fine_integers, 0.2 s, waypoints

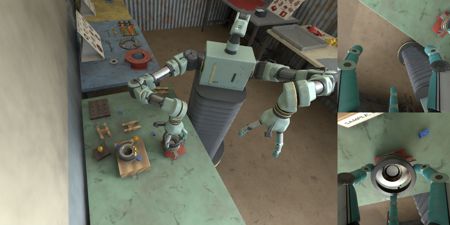R 465 -247 98, 0 0 -100, -95 32 0, 93, tips 0 -56 147, 48 28 147, -46 26 147. L 543 108 331, 0 0 -100, 0 -100 0, 142, tips 0 82 147, 71 -41 147, -71 -41 147. Base. Camera 1014 -247 928, -66 -4 -75, -15 99 7
46517,-24708,9766,18243,-25533,-43,9335,0,-5577,14663,4764,2773,14684,-4621,2620,14665,54327,10835,33107,-31402,-15,31,14210,0,8201,14657,7109,-4105,14653,-7108,-4105,14653,0,0,0

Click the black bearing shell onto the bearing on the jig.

46906,-24361,9696,18286,-25577,-21,7851,0,-2574,14175,774,558,13535,-622,518,13365,54297,10823,33130,-31414,-14,17,14210,0,8201,14656,7109,-4105,14652,-7109,-4105,14653,6,5,5
